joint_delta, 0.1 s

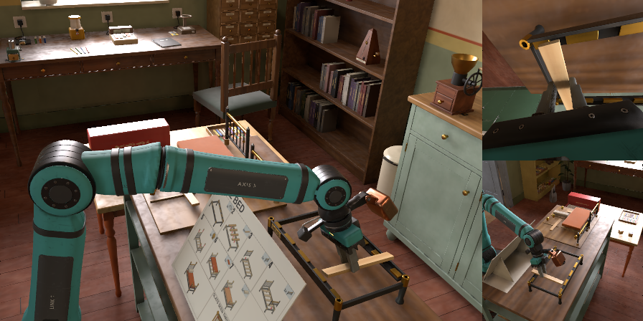R joints 23 6 96 -7 59 -14, 723 -313 128, 27 -23 -94, 15 97 -19, 25. Base. Camera 13 -867 889, 49 72 -49, 83 -55 3

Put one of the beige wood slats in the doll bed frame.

R499502503494496504475 B500500500
